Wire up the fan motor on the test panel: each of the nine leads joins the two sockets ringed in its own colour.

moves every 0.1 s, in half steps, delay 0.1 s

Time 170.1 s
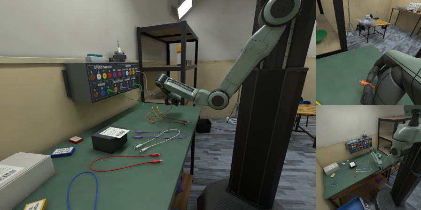C516 R519572504480589541594506533000t523542628i525567631m508554576r486552567e577544428

R428458443502472504500t501507497i501493496
R428456445499474504500t501506497i501494496
R426456449499476504500t501505498i501495498
R425456450499476504500t500504498i500496498
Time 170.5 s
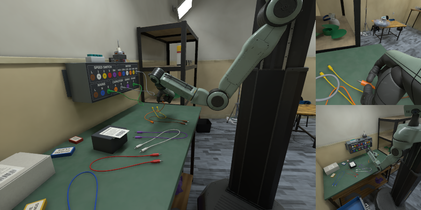C516 R503563491469588537585508551000t523542628i525567630m508554576r486552567e572543424

R426456451498474506500
R426452451498474506500
R429450451499476504500t501505498
R432450451499476504500t501504498
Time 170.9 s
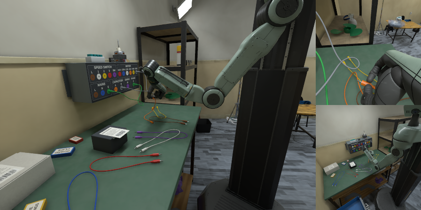C516 R486553479460587530574512566000t522541628i525567631m508554576r486552567e564539421

R430448450498474503500
R430448450498474503500
R429450451499476504500
R425454453498478503500
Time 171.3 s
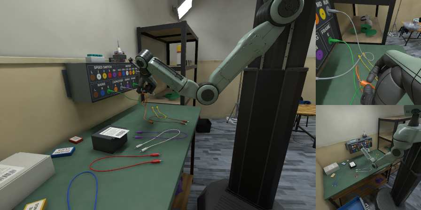C516 R470541468453586520560514579000t523541628i525567631m508554576r486552567e555533417

R422462461496480502500t501505498
R421486488496488499500t501506498i501494497
R426508514495498496500t501507497i502493496
R439514524t501508496i502492495
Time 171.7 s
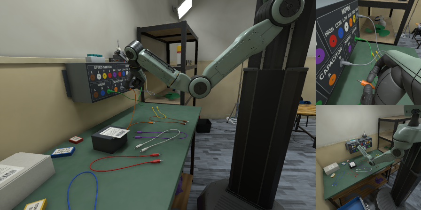C516 R453534460451586512549515586000t523541628i525567631m508554576r486552567e544524416

R456510522t501509496i502491495
R478506513500500500500t501510495i501491494
Rt501511495i501490494
R502500501t501510496i501491495
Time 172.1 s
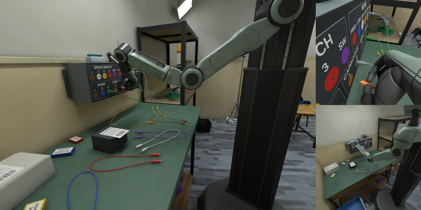C516 R443537464453587511549516586000t523542629i525567631m508554576r486552567e537515418

Rt500506498i501494497
Rt500505498i501495497
hold
hold
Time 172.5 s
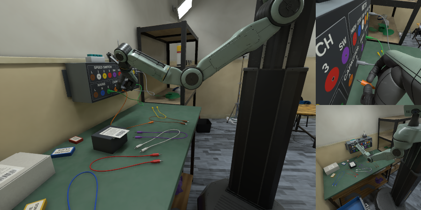C516 R443537464452587511549516586000t523542629i525567631m509554576r486552567e537515418

hold
hold
hold
hold
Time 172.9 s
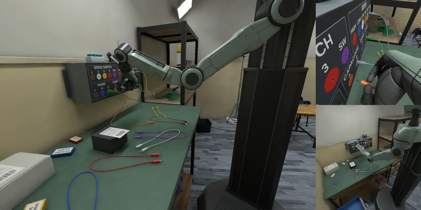C516 R443537464452587511549516586000t523542629i525567631m509554576r486552567e537515418

hold
R490498500
R481498498
R483498499
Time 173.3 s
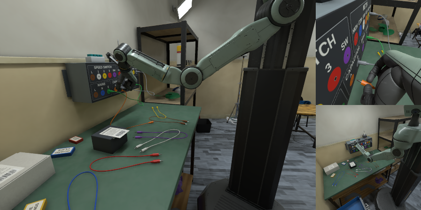C516 R441536464452587511549516586000t523542629i525567631m509554576r486552567e537514418

R489500502500502500500
R495500504
R496498502
R496498502
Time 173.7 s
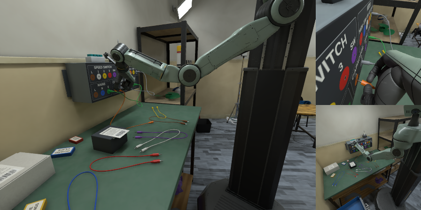C516 R439537464453587512550516585000t523542629i525567631m509554576r486552567e535511418

R496496502
R498494503
R499494504
R499496504i501494497
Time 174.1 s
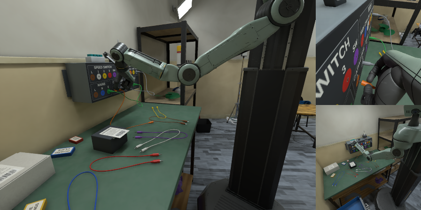C516 R438536465453587512550516585000t522542629i525567631m509554576r486552567e534510419

hold
Rt502507497i502493496
Rt501505498i501495497
hold
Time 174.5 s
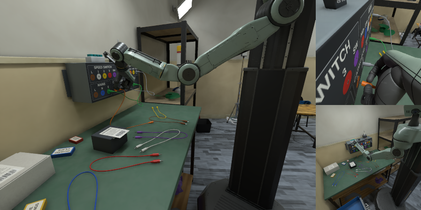C516 R438535465453587512550516585000t522542629i525567631m508554576r486552567e534510419

hold
Rt501505498
R500502500t502508496i502491495m500500501r500500501
R500502503t502512494i502488493
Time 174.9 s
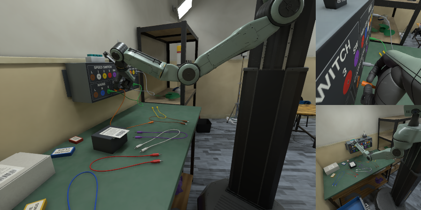C516 R438535465453587512550516585000t522542629i525567631m509554576r486552567e534510419

R499502504
Rm500500499r500500499
R496500505t502515493i503486492
R494500505t502517491i503484490
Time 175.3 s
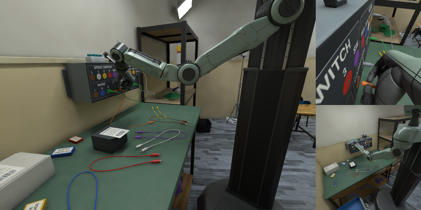C516 R438536465453587512550516585000t523542629i525567631m509554576r486552568e534510419

R490500507t503520490i504481488
R487500508t503522488i504479485
R485500506t504523487i504477483
R486500505t506524486i505476481
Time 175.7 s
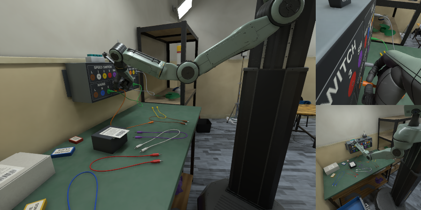C516 R437536466453587512550516585000t521543628i525567632m509554576r486552567e533508420

R482500507
R481500508
R481500508
hold
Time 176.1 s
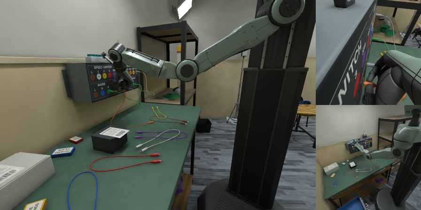C516 R435536467453587512550516585000t520543628i524567631m509554576r486552567e532507420

hold
hold
R500498500
R507498498
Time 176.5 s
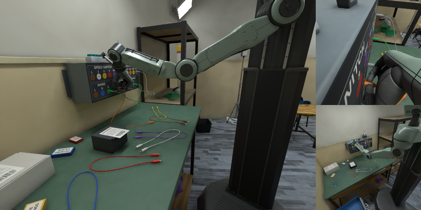C516 R435536467453587512550516585000t520543628i524567631m509554576r486552567e531506420

R508498496500500500500
hold
hold
hold
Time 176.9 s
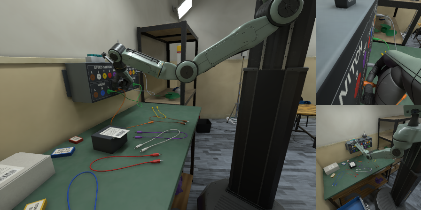C516 R435536467452587511549516585000t522543629i525567631m509554576r486552567e532508420

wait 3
R504498498
R500500500
R498500503
R495500504
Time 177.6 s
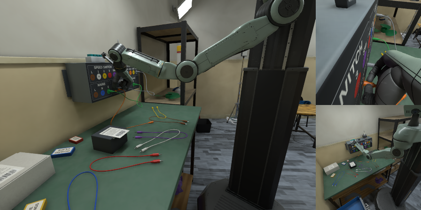C516 R435536467453587511549516585000t522543629i525567631m509554576r486552567e532507420

R492500504
hold
R492500504
hold
hold
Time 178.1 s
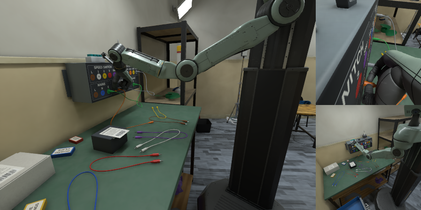C516 R435536467452587512550516585000t521543628i524567631m509554576r486552567e532506420

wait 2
R492500504
R488500506t507523487
R485500506
R485500506
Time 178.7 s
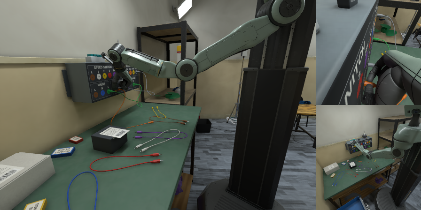C516 R434536467453587512550516585000t521543628i524567631m509554576r486552567e531506420

R484500508t505524485i505476483
hold
hold
hold
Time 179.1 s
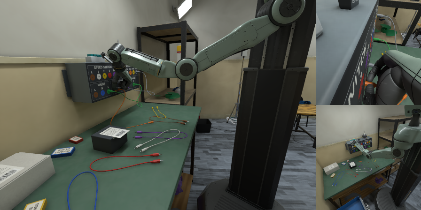C516 R434536467452587512550516585000t519544628i525567632m509554576r486552567e531505420

R493500502t506519490i504480487
R499500502t502508497i501492496
R499500502t500499500i500500499
R503496500i500501500
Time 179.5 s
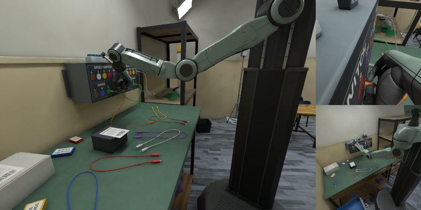C516 R434536467452587512550516585000t518544628i524567632m509554576r486552567e531506420

R522482491t500499499
R545468481t500499500i500501500
R563470473t500497500i500503500
R575480467t502493500i499508499m500499506r500498505
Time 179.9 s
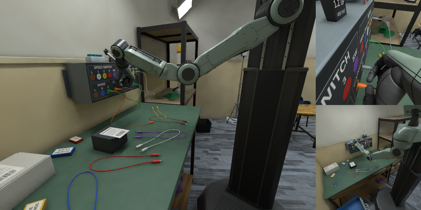C516 R440531465452587512550516585000t518542628i524569632m509554576r486552567e534510419

R573504457501496498500t503495500i499506499m500498509r500499506
R567534445504490498500m499499510r500499506
R556560437505484496500t502500501m499500507r500499507
R544572433506480495500m500500505r500499506
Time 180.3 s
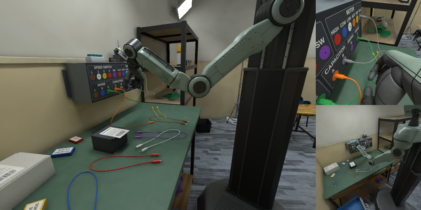C516 R456534455452587511545514588008t521537628i524575631m508552585r486550573e545524414

R540576435508478496500m500500503r500499505
R540580435508476496500m500500502
R541578436506476495500
R544574436506478495500m500500501
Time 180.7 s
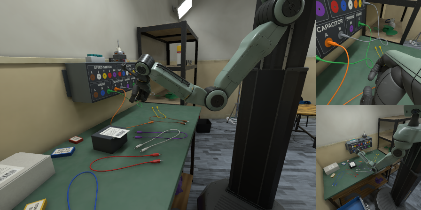C516 R465551440453588508529507595007t522537629i524575631m508552589r487549579e561538407

R545570434505478496500
R548568431504476495500
R548566434504474495500
R547566438504476498500
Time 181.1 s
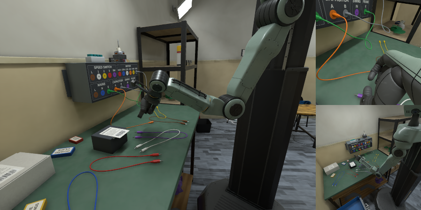C516 R475567425455589503512502599007t522537629i524575631m508552589r487549579e578547403

R539566452504480498500
R525562471501488498500
R512548487498494499500
R504522495
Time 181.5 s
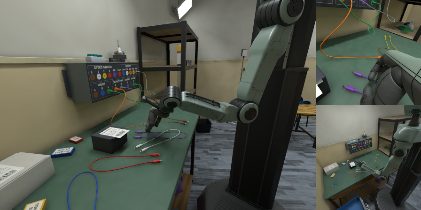C516 R482581416456590500500500600007t522537629i524575631m508552589r487549579e593552402

hold
R500498500500500500500
hold
R488502499
R468510499501500498500
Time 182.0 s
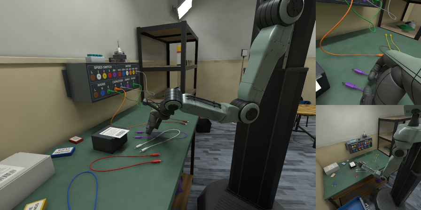C516 R483582416456590499499500600007t522537629i524575631m508552589r487549579e594552403

R454516498501498498500
R448520498
R460524500
R482526501
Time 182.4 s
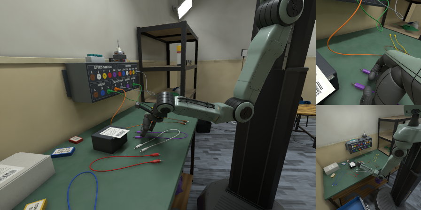C516 R474585415457590499498500600007t522537629i524575631m508552589r487549579e586550401

R497526500
R500522500
R500514500
hold
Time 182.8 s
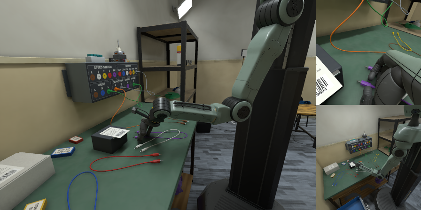C516 R471591415457590499498500600007t522537629i524575631m508552589r487549579e585550401

hold
Rt500501500i500498500
Rt500504500i501495500
Ri501495500
Rt500504500i501494500
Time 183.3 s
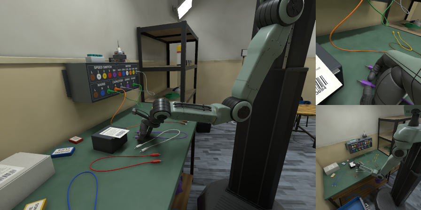C516 R471592415456590499498500600004t522539629i524573631m508552589r487549579e585550401

Ri500494500
Rt500502500i500494500
Rt500499499i500499499
Rt501502498i501498497m500500498r500500499
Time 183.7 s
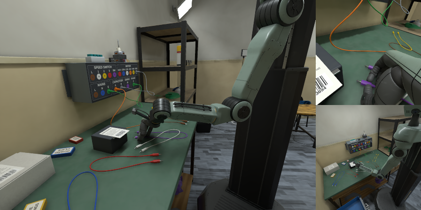C516 R471591415456590499498500600000t522541629i524568632m508552589r487549579e585550401

Rt501504497i501496496m500500496r500500496
Rt501505497
Rt500506498i500495498m500500496r500500496
Rm500500496r500500497
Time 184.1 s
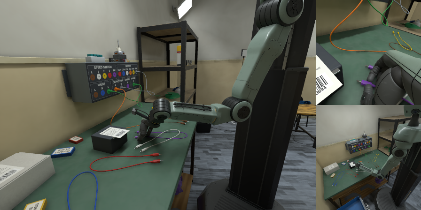C516 R471592415456590499498500600000t523542627i525567630m508552586r487549576e585550401

Rm500500496r500500497
Ri501495498m500500496r500501497
Rm500500496r500501497
R500496500t501507497i501493497r500501497
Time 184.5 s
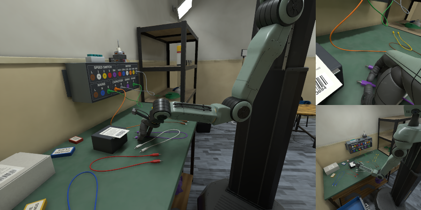C516 R471592415456590499498500600000t522542628i525567630m508552581r487549572e585550401

R500478500t502510496i502491496m500500497r500501497
R498456499m500501497
R497434500t501509496r500501498
R499420504499502502500t501506498i501495498m500501498r500501498
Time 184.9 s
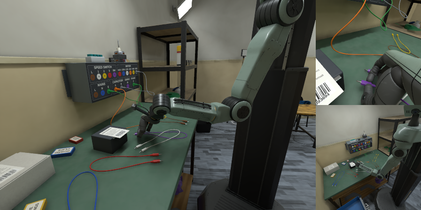C516 R471585415456590499498500600000t522542628i525567631m508553577r487551569e584549401

R507420528499506502500t501505498i500495498m500501499
R514428554499510502500t501506497i500494497
R520440573498514503500t501507496i500493496
R525454582498516503500t501509496i501492496
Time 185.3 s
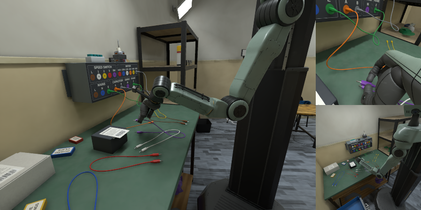C516 R473568423455589501503501600000t522542629i525567631m508554575r486551567e582549402

R530462586498518503500i502491495
R535468587498520503500t502510495i502490495
R537470586498520503500
R537472586498520503500
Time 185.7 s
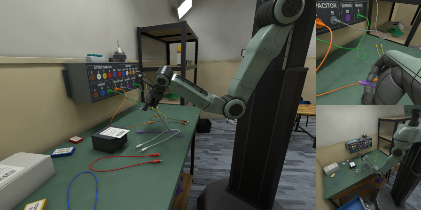C516 R480560443453588504517504598000t522542629i525566631m508554575r486551567e582549407

R537470586499520504500
R533466585499520504500
R523458585499518504500t501509496i501492496
R508450582499518504500t501510495i502491495
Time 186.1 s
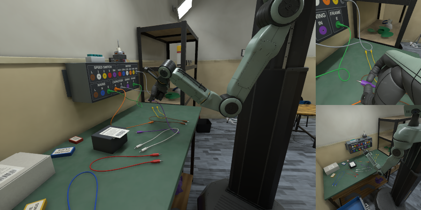C516 R487552462451586510531507595000t523542629i525566631m508554575r486551567e582549413

R482446569499516502500t501509496i502492496
R458440561499512502500t501510495i502491495
R445438556497510500500
R442442554496512499500
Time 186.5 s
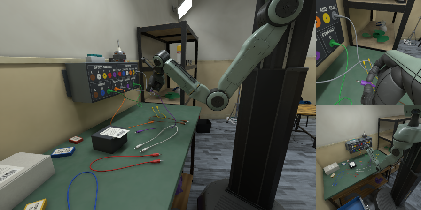C516 R482540478450586513541510591000t522542629i525566631m508554575r486551567e570543421

R436462557491514498500t501508496i501492496
R431486561488514499500t501510495i501491495
R428506551493508500500
R431518535
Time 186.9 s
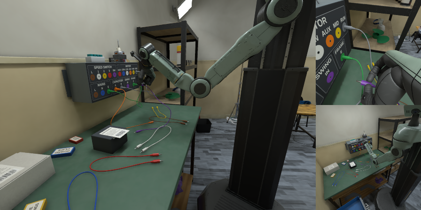C516 R467534490453587512549515586000t522542629i525566631m508554575r486551567e553528430

R443516522500500503500
R458510513500500503500
R478504506
R494502501
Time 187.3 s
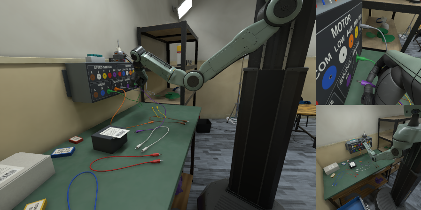C516 R456537495453587512550516585000t522542629i525566631m508554575r486551567e545520434

R500500500t502509496i502492496
Rt501506497i501495497
Rt501505498i501496498
R492500501
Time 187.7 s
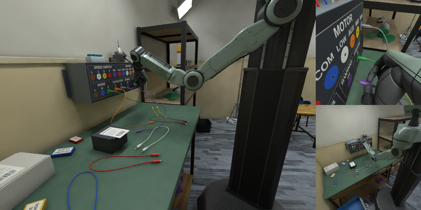C516 R456537495452587512550516585000t522542629i525567631m508554575r486551567e545519434

R482500504
R482500504
R489500504
R493498502
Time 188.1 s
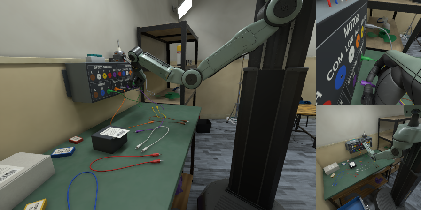C516 R452537496452587512550516585000t522542629i525567631m508554575r486551567e543517434

R496498502
R496498502
R496498502
R496496502
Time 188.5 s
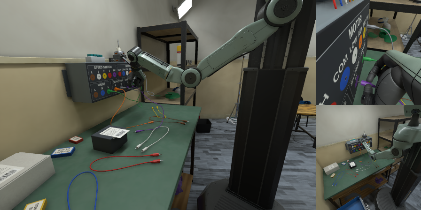C516 R451536496452587512550516585000t522542629i525567631m508554575r486551567e542516434

hold
R499498502t502506497i501495497
Rt502507497i501494497
Rt502508496i501493496
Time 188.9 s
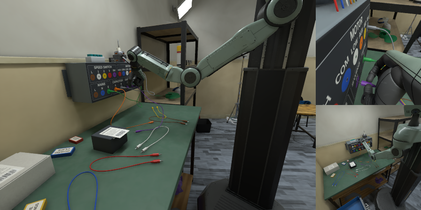C516 R451536497452587512550516585000t522542629i525567631m508554575r486551567e542515435

Rt502509496i501492496
Rt502510495i502491495
Rt502511495i502490495
R499500502t502512494i502489494r500500501
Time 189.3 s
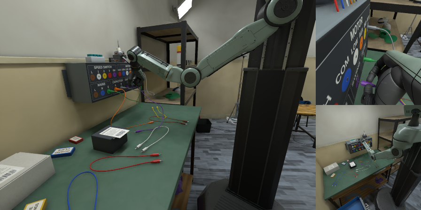C516 R451536497452587512549516585000t522542628i525567631m508554575r486551567e542515435

Rt503519490i503482489m500500501
R499500504t505524485i505478484
R499502504i505477484
Rt505525485
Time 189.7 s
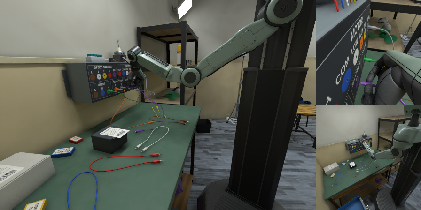C516 R451536497452587512549516586000t522543628i525567631m508554576r486552568e542515435

R495500504
R491500506m500500499
R490500507
R487500508
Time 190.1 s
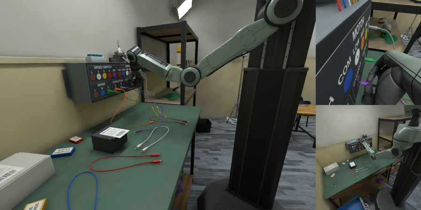C516 R450536497452587512549516586000t522543629i525567631m508554576r486552568e541515435

R487500508
R487500508
R483500509
R482500511
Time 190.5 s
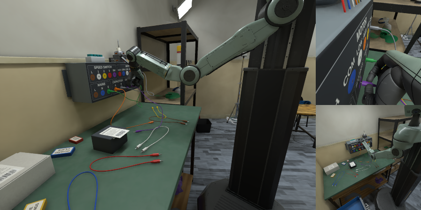C516 R449536498452587512549516586000t520543628i525567632m508554575r486552568e540513435

R480500510
R483500509
R487500508
Rt506524486i505476483
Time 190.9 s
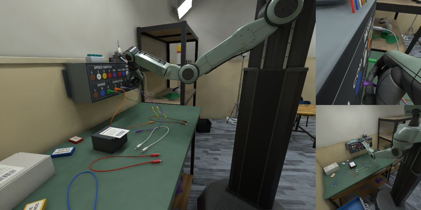C516 R447536498452587512549516586000t519543628i525567631m508554575r486552568e539511436

hold
hold
R495500504
R499500502
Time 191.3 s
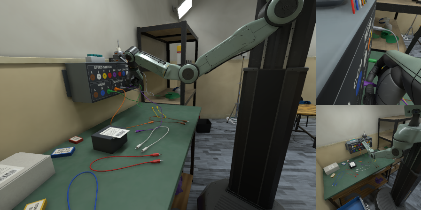C516 R447536499452587512549516585000t519543628i525567632m508554575r486552568e539511436

R503502500
R506500499
R506500499
R506500499
hold
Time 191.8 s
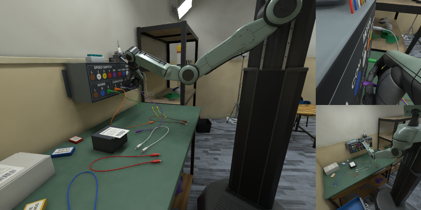C516 R447536498452587512549516586000t520543629i525566632m508554575r486552568e539512436

hold
R503500500t503513493i502487492
Rt499500500i500499500
R500498500t500499500i500501500
R504496498
